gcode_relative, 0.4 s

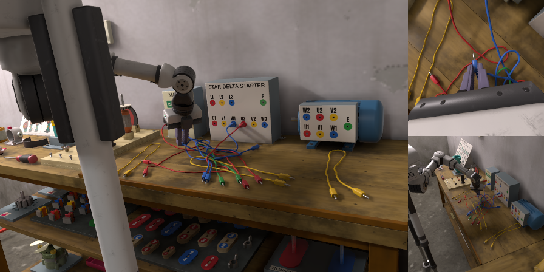R 718 -70 46, 31 25 -92, 62 -79 0, 10. Base. Camera -287 -426 343, 93 26 -26, 24 -97 -11

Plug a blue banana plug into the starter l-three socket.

G91 G1 X-1.3 Y-2.1 Z0.5 A0.0 B-0.1 C-1.0 S0.0
